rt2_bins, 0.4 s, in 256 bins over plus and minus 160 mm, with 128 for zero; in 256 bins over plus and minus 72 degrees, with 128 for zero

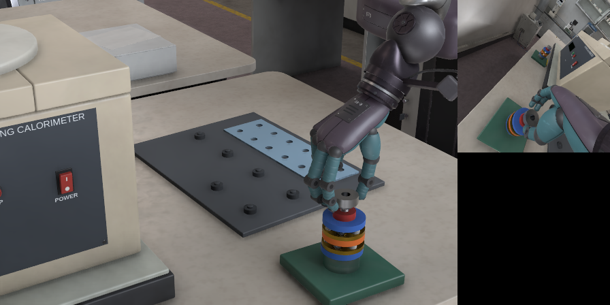R 498 375 134, 0 0 -100, 100 2 0, 37, tips 16 20 124, 24 72 125, 6 72 125, -10 40 66, -21 39 60. Base. Camera 1063 1104 631, -42 -80 -43, -88 47 -1

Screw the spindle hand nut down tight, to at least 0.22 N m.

0 128 128 128 129 128 127 166 128 126 128 128 124 128 128 124 128 128 128 128 128 128 128 128 128 128
